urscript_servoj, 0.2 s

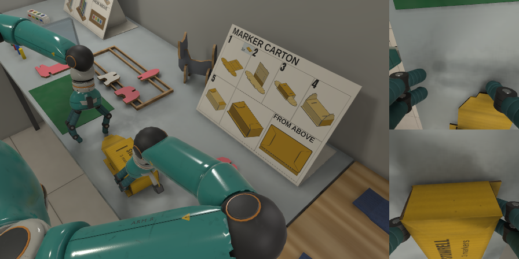R joints 131 74 -99 136 -87 46 95, 388 -55 30, 3 43 -90, -99 11 2, 80, tips 0 -51 146, 12 46 147, -12 47 147. L joints 113 84 -77 129 -70 78 61, 373 181 28, -21 -16 -96, 97 -14 -19, 67, tips 0 45 146, 12 -39 147, -12 -38 147. Torso joints 304. Base. Camera 158 -535 712, 47 52 -71, 74 -68 -1
servoj([2.2910, 1.2918, -1.7212, 2.3709, -1.5185, 0.7943, 1.6544]) # right
rq_move(92) # right
set_thumb([0.000, -0.051, 0.146]) # right
set_index([0.012, 0.046, 0.147]) # right
set_middle([-0.012, 0.047, 0.147]) # right
servoj([1.9695, 1.4630, -1.3485, 2.2503, -1.2185, 1.3591, 1.0671]) # left
rq_move(120) # left
set_thumb([0.000, 0.045, 0.146]) # left
set_index([0.012, -0.039, 0.147]) # left
set_middle([-0.012, -0.038, 0.147]) # left
set_torso([0.304])
set_base([0.000, 0.000, 0.0000])

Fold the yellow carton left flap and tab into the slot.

servoj([2.2910, 1.2924, -1.7210, 2.3707, -1.5176, 0.7938, 1.6534]) # right
rq_move(122) # right
set_thumb([0.000, -0.036, 0.145]) # right
set_index([0.012, 0.031, 0.146]) # right
set_middle([-0.012, 0.033, 0.146]) # right
rq_move(117) # left
set_thumb([0.000, 0.045, 0.145]) # left
set_index([0.012, -0.041, 0.147]) # left
set_middle([-0.012, -0.040, 0.147]) # left
set_base([0.000, 0.000, -0.0001])
